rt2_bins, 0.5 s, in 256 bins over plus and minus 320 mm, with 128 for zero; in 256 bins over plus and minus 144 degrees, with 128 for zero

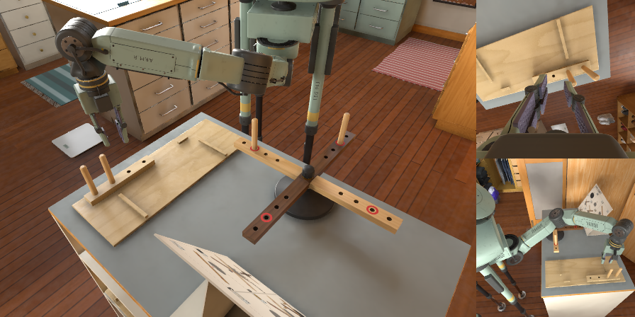R 694 -324 186, -1 0 -100, 74 -67 -1, 30. Base. Camera 1224 162 685, -71 -22 -67, -27 96 -2

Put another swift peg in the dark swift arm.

0 135 113 119 128 128 128 190 128 128 128
